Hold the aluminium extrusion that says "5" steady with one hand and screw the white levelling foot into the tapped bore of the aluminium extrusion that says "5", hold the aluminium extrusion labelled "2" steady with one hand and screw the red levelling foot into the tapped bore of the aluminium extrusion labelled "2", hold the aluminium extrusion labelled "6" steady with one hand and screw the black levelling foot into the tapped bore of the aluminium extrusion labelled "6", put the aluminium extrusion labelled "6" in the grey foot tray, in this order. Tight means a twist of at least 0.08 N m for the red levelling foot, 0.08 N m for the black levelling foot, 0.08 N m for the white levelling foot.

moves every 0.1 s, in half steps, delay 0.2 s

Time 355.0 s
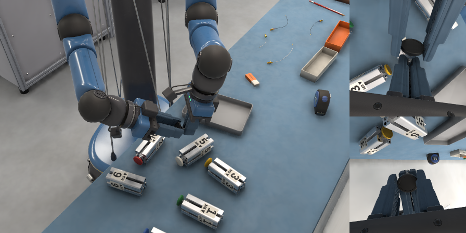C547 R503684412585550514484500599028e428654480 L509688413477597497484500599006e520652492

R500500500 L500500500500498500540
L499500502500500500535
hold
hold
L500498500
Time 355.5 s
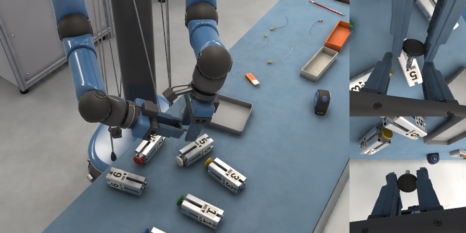C547 R503684412586550514484500599028e428654480 L509688413477597496484500599047e520652492

hold
hold
R490490497
R471476491496498500500
R449458480491498500500 L498498499500508496500
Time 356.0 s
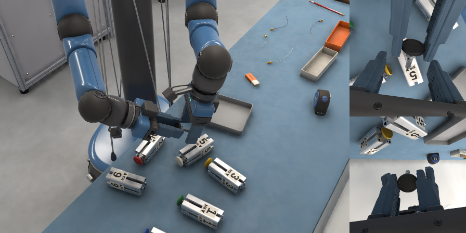C547 R503684412586550514484500599028e428654480 L509688413477597497484500599064e520652492

R434440466488500498500 L496492498500522491500
R428426456484502496500 L489482494499540488500
R429420451481502497500 L482472486495560488500
R431418446480502499500 L477466479492574489500
R434418445482504500500 L476464472491578491500
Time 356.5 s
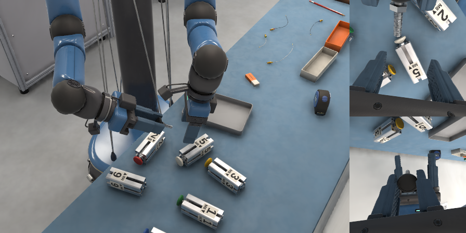C547 R489671405586550509484510598028e423653477 L508686412482598500501500600064e518650489

R437418444482504500500 L475462466491578491500
R438418445479504500500 L473460465490578493500
R439416443479506500500 L471460469490578493500
R439416443481506501500 L471460473490578493500
R439416441481506501500 L472458476492578494500
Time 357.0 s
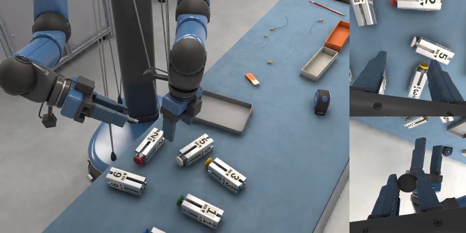C547 R471649389586550497487528595028e415645467 L501677404492600501568505573064e512640480

R440418442480506503500 L471458478494578495500
R446422444480506503500 L471458478495578493500
R452430450483506502500 L473458479495580493500
R461442459487504502500 L472460481497580494500
R470456471489504503500 L473460483497578496500
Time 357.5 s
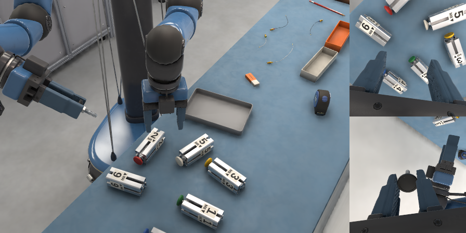C547 R454626373585550483491545589028e408631455 L493665397498600498600502507064e506631473

R481472481 L472460485497578496500
R491486491497502501500 L473460486498578495500
L473462488500580496500
L472464490502580496500
L472466492504580497500
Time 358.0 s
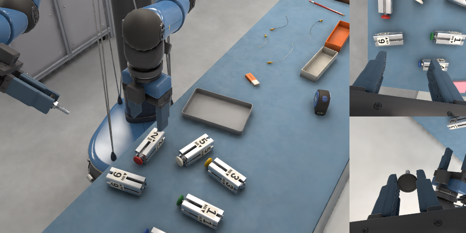C547 R447616366583550476493552585028e404622451 L485654392501600496577497436064e501621469

L473468495505582498500
L473474495505580498500
L473482491504576500500
L477492488502566501500
L481506488499554502500
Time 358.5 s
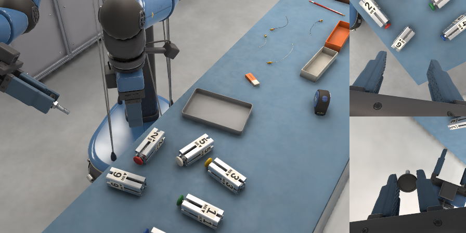C547 R447616366583550476493552585028e404622451 L477646390501600500510499400064e496609465

L488516493499536502500
L493516496499516502500
L498512499500506500500
L500506500500502500500
hold
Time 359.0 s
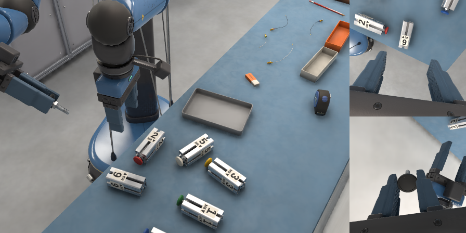C547 R447616366583550476493552585028e404622451 L473648387500600500467500406064e494602463

hold
hold
R499500502 L500502500
R499508502e498508499 L500508500e500510500
R500520500e500520500 L499518502e500522500
R500528500e500530500 L499528502e500532500
